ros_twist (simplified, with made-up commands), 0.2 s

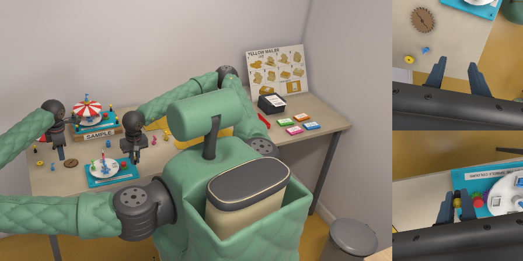R 534 24 82, 1 -1 -100, 12 99 -1, 13. L 646 299 152, 0 0 -100, -98 17 0, 40. Camera -625 568 1155, 65 -49 -58, -56 -83 6

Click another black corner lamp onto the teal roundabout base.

right_twist: {linear: {x: -0.067, y: 0.009, z: -0.094}, angular: {x: 0.00, y: 0.00, z: 0.00}}
right_gripper: {position: 0.000}
left_twist: {linear: {x: 0.000, y: 0.000, z: 0.000}, angular: {x: 0.00, y: 0.00, z: 0.00}}
left_gripper: {position: 0.040}
